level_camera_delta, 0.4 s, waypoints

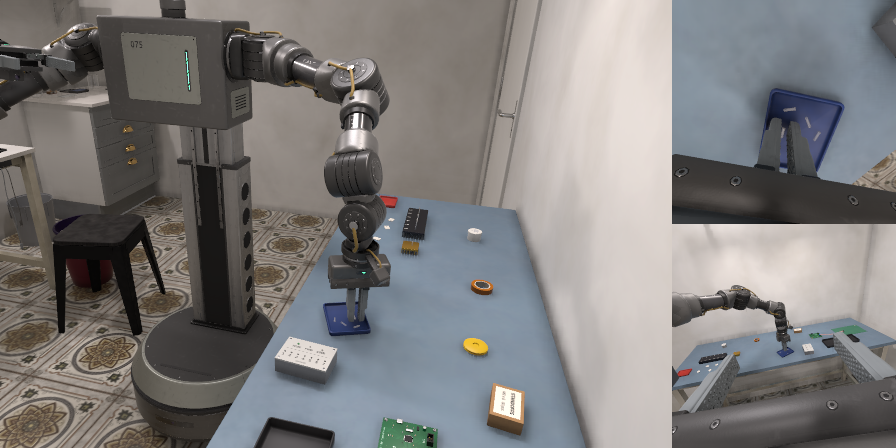R -591 110 993, 92 7 -39, -38 -11 -92, 110. L 60 529 763, 0 100 0, -99 0 -14, 9. Camera 549, 2 40 91, 100 -4 0

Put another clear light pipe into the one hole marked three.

R500500500 L500504500500500500501
